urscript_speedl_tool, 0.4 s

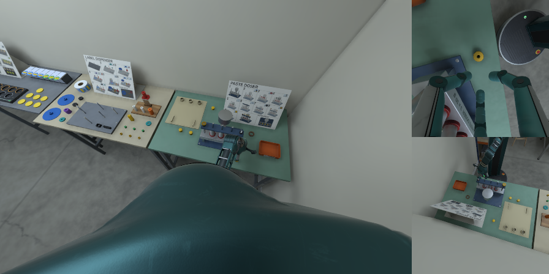R 182 814 337, -1 100 -1, -85 -2 -52, 39, tips 0 -28 153, 24 14 152, -24 14 152. Base. Camera 902, 0 87 49, 100 0 0

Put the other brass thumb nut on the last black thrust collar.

speedl(in_tool([0.055, -0.044, 0.111, 0.01, -0.01, 0.10]), a=5)
rq_move(188)
set_thumb([0.000, 0.000, 0.000])
set_index([0.000, 0.000, 0.000])
set_middle([0.000, 0.000, 0.000])
set_base([0.000, 0.000, 0.000])
